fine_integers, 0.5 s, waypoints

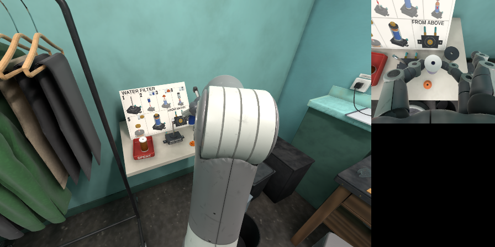R 545 -413 169, 67 -22 -71, -31 -95 0, 32, tips 0 -29 175, 30 98 175, 0 26 178, -30 102 173. Base. Head -41 33. Camera 8 99 600, 63 -54 -55, -65 -76 0
54462,-41293,16944,27607,-4358,11437,3183,0,-2926,17537,3034,9773,17548,0,2587,17755,-3034,10224,17336,0,0,0,-7092,5847

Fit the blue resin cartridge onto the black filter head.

58760,-33535,23759,28154,-2942,11675,1745,0,-2044,17274,3034,9460,17670,0,1183,17350,-3034,9915,17489,-2,0,-4,-7068,5845
